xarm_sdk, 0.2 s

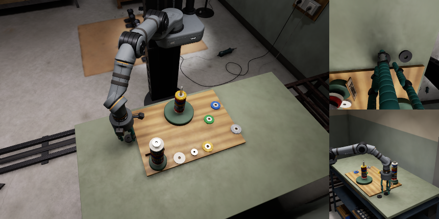R 549 -411 32, 1 0 -100, -77 -64 -1, 55. Base. Camera 1012 -372 914, -53 19 -83, 33 94 0
arm.set_servo_cartesian([549.2, -411.0, 32.4, -179.7, -0.1, -50.0])
arm.set_gripper_position(363)
base.move(0.0, 0.0, 0.0)

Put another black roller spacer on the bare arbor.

arm.set_servo_cartesian([549.2, -411.0, 17.4, -179.7, -0.1, -50.0])
arm.set_gripper_position(256)
